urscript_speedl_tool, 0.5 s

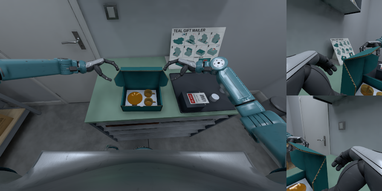R 148 383 406, -74 64 -20, -45 -26 85, 61, tips 15 9 125, 21 85 125, 4 85 125. L -170 383 405, 74 64 -20, -45 25 -85, 62, tips 15 -8 125, 21 -85 125, 4 -85 126. Base. Head 0 56. Camera 583, 0 83 56, 100 0 0

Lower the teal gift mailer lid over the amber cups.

speedl(in_tool([0.024, 0.012, 0.034, -0.03, 0.00, -0.01]), a=5) # right
rq_move(85) # right
set_thumb([0.000, -0.007, 0.000]) # right
set_index([0.000, 0.006, 0.000]) # right
set_middle([0.000, 0.004, 0.000]) # right
speedl(in_tool([0.024, -0.011, 0.036, 0.03, -0.01, -0.01]), a=5) # left
rq_move(84) # left
set_thumb([0.000, 0.004, 0.000]) # left
set_index([0.000, -0.006, 0.000]) # left
set_middle([0.000, -0.003, 0.000]) # left
set_base([0.000, 0.000, 0.000])
set_head([0.00, 0.00])
